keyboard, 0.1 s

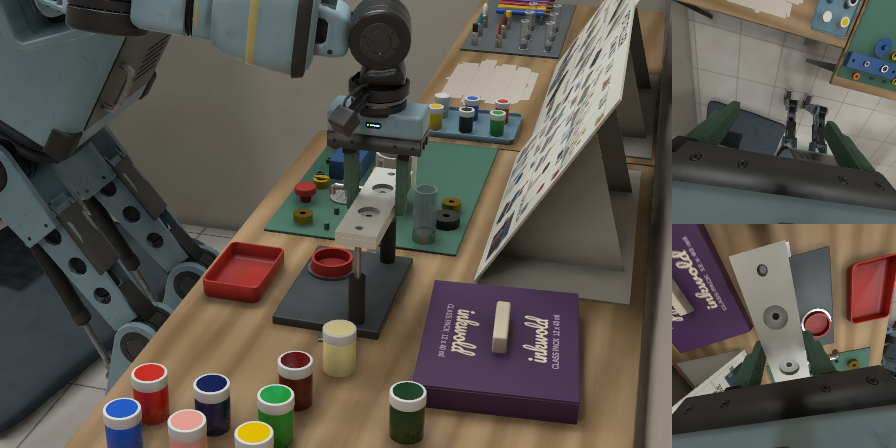R 52 572 1207, 0 100 1, -96 0 27, 48. L 19 347 1951, 0 100 0, -26 0 -96, 110. Camera 703, 0 45 89, 100 -1 0

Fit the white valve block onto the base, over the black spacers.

R> f1 x10
